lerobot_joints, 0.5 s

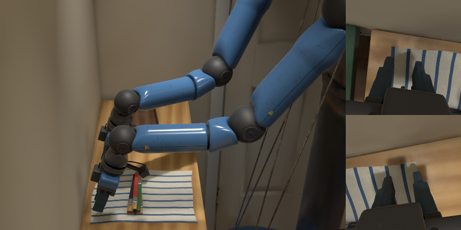R joints -17 22 71 -10 -76 30, 622 -89 61, 33 -7 -94, -21 -98 0, 30. L joints -11 28 62 1 -70 -2, 663 100 61, 32 -8 -94, -23 -97 1, 30. Torso joints 730. Base. Camera 726 1161 978, -21 -83 -52, -97 24 1
{"right_j1.pos": -17.0, "right_j2.pos": 22.1, "right_j3.pos": 70.9, "right_j4.pos": -9.9, "right_j5.pos": -75.9, "right_j6.pos": 29.9, "right_grip.pos": 32, "left_j1.pos": -10.8, "left_j2.pos": 27.8, "left_j3.pos": 61.9, "left_j4.pos": 1.1, "left_j5.pos": -70.1, "left_j6.pos": -2.5, "left_grip.pos": 32, "t1.pos": 730.5, "forward.pos": 0.0, "left.pos": 0.0, "turn_left.pos": 0.0}

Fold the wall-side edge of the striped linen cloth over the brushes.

{"right_j1.pos": -17.0, "right_j2.pos": 21.9, "right_j3.pos": 70.8, "right_j4.pos": -10.1, "right_j5.pos": -75.3, "right_j6.pos": 30.8, "right_grip.pos": 32, "left_j1.pos": -10.7, "left_j2.pos": 27.9, "left_j3.pos": 61.3, "left_j4.pos": 1.1, "left_j5.pos": -69.1, "left_j6.pos": -2.6, "left_grip.pos": 32, "t1.pos": 730.4, "forward.pos": 0.1, "left.pos": 0.0, "turn_left.pos": 0.0}
